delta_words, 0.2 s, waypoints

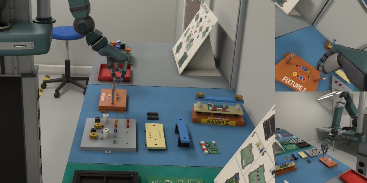R -48 574 1614, 6 100 -1, 100 -6 -6, 0, tips 15 38 124, 16 57 126, 7 45 63. Base. Camera 679, 1 36 93, 100 -4 0

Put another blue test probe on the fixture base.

R left 3 down 37 away 25 ccw 3t501512495i501488495m500500500
